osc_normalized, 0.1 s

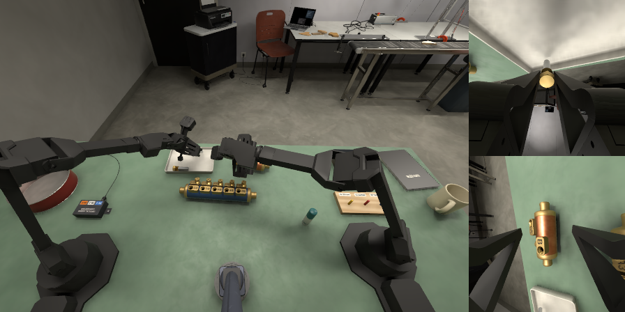R 375 -94 119, 39 -48 -79, -84 17 -52, 66. L 491 147 74, 54 -32 -78, 51 86 0, 17. Camera -82 -3 666, 66 -3 -75, -4 -100 0

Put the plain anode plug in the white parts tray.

[-0.031, -0.026, 0.045, 0.000, 0.000, 0.000, -0.99, -0.014, 0.014, -0.029, 0.003, -0.003, 0.002, 0.79]
